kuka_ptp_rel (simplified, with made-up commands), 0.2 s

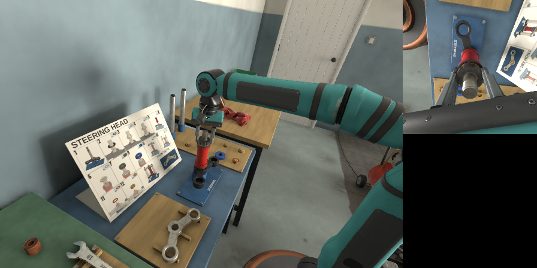R joints -11 -5 103 0 82 56, 592 105 213, 0 0 -100, 71 71 0, 44. Camera 124 575 642, 61 -59 -52, -64 -76 11

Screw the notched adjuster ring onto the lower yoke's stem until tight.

PTP_REL {A1 -0.02, A2 0.04, A3 -0.04, A4 0.04, A5 0.08, A6 18.50}
GRIP(33.6)
